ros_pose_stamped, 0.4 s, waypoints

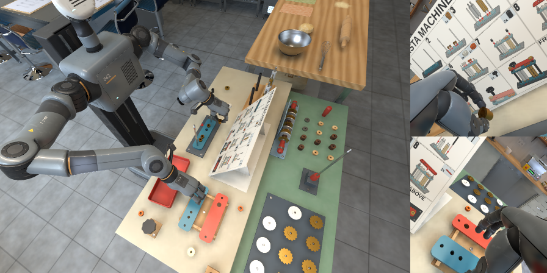R 624 -281 132, 0 -1 -100, 100 0 0, 70, tips 17 3 124, 28 90 125, 6 90 124, -16 90 121. L 583 96 118, -3 13 -99, -97 -24 0, 6, tips 17 -30 123, 25 -61 125, 6 -45 63, -14 -42 56. Base. Camera 799 -430 857, -27 46 -85, 89 44 -5
right_pose: {position: {x: 0.6237, y: -0.2807, z: 0.1323}, orientation: {x: 0.709, y: 0.706, z: -0.004, w: 0.001}}
right_gripper: {position: 0.0701}
right_thumb: {thumb_x: 0.0167, thumb_y: 0.0034, thumb_z: 0.1235}
right_index: {index_x: 0.0275, index_y: 0.0900, index_z: 0.1246}
right_middle: {middle_x: 0.0056, middle_y: 0.0900, middle_z: 0.1243}
right_ring: {ring_x: -0.0165, ring_y: 0.0905, ring_z: 0.1209}
left_pose: {position: {x: 0.5826, y: 0.0962, z: 0.1175}, orientation: {x: -0.785, y: 0.616, z: 0.053, w: 0.040}}
left_gripper: {position: 0.0061}
left_thumb: {thumb_x: 0.0165, thumb_y: -0.0304, thumb_z: 0.1233}
left_index: {index_x: 0.0248, index_y: -0.0610, index_z: 0.1245}
left_middle: {middle_x: 0.0056, middle_y: -0.0450, middle_z: 0.0633}
left_ring: {ring_x: -0.0135, ring_y: -0.0424, ring_z: 0.0562}
base: {forward: 0.0000, left: 0.0000, turn_left: 0.000}

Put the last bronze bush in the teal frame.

right_pose: {position: {x: 0.6235, y: -0.2803, z: 0.1326}, orientation: {x: 0.709, y: 0.706, z: -0.004, w: 0.001}}
right_gripper: {position: 0.0699}
right_thumb: {thumb_x: 0.0166, thumb_y: 0.0025, thumb_z: 0.1230}
right_index: {index_x: 0.0277, index_y: 0.0898, index_z: 0.1246}
right_middle: {middle_x: 0.0056, middle_y: 0.0903, middle_z: 0.1243}
right_ring: {ring_x: -0.0169, ring_y: 0.0905, ring_z: 0.1209}
left_pose: {position: {x: 0.5469, y: 0.0596, z: 0.0891}, orientation: {x: -0.796, y: 0.602, z: 0.050, w: 0.038}}
left_gripper: {position: 0.0000}
left_thumb: {thumb_x: 0.0195, thumb_y: -0.0374, thumb_z: 0.1213}
left_index: {index_x: 0.0243, index_y: -0.0542, index_z: 0.1223}
left_middle: {middle_x: 0.0056, middle_y: -0.0451, middle_z: 0.0633}
left_ring: {ring_x: -0.0134, ring_y: -0.0425, ring_z: 0.0561}
